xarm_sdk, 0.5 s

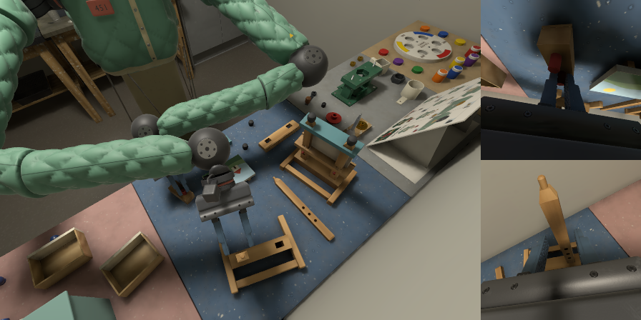R 918 89 192, 81 -5 -58, -7 -100 -1, 42. L 663 -4 48, 59 12 -80, -19 98 0, 13. Camera 1037 70 691, -52 17 -83, 38 92 -4
right.set_servo_cartesian([917.7, 88.8, 192.0, -179.1, -54.3, -4.9])
right.set_gripper_position(324)
left.set_servo_cartesian([662.9, -4.0, 48.4, -180.0, 36.6, -168.8])
left.set_gripper_position(97)

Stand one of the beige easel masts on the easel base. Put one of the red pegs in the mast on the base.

right.set_servo_cartesian([903.7, 90.3, 214.4, -179.5, -40.5, -4.5])
left.set_servo_cartesian([662.7, -4.1, 48.3, -180.0, 36.7, -168.8])
left.set_gripper_position(4)
